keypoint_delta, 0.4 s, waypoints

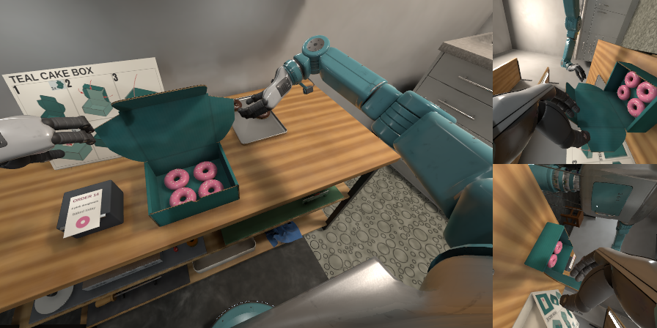R 2 337 491, -79 55 28, -31 3 -95, 40, tips 15 19 124, 21 75 125, 4 74 126. L -308 245 242, -12 75 66, -86 26 -45, 40, tips 15 -19 124, 21 -74 126, 4 -74 125. Base. Camera 536, 0 77 63, 100 0 0

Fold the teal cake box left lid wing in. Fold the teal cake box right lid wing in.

R491501504500499502500500502t500500500i500499500m500500500 L447540524525468548550487499t500501500i500499499m500500500
